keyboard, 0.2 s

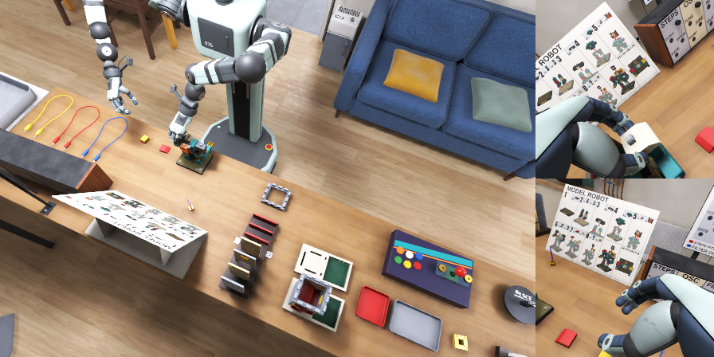R -470 951 768, 53 82 -22, -40 1 -92, 36, tips 13 15 105, 19 64 105, 5 63 106, -8 34 55. L -292 986 673, -22 97 8, 40 1 92, 26, tips 12 -19 104, 19 -58 105, 6 -58 105, -8 -35 47. Base. Camera 1154, 5 89 45, 100 -6 0

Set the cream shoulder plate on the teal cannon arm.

L> x15 thumb -2 13 7 index 1 -7 3 middle 0 -6 3 ring 0 -1 -1
